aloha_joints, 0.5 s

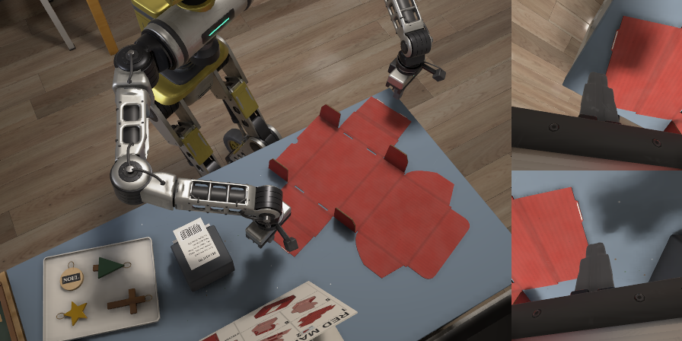R joints 90 49 -97 85 90 -82 37, 502 -278 58, 0 0 -100, -1 -100 0, 0. L joints 104 45 -120 82 103 -72 31, 510 293 57, 0 0 -100, -2 -100 0, 0. Torso joints 354. Base. Camera 792 -608 1235, -33 34 -88, 76 65 -4
[1.814, 0.793, -2.097, 1.433, 1.798, -1.253, 0.541, 0.00, 1.564, 0.852, -1.697, 1.491, 1.579, -1.439, 0.652, 0.00, 0.354, 0.000, 0.000, 0.000]

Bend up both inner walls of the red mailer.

[1.746, 0.757, -2.144, 1.409, 1.785, -1.152, 0.552, 0.00, 1.508, 0.820, -1.755, 1.467, 1.554, -1.338, 0.665, 0.00, 0.353, 0.000, 0.000, 0.000]
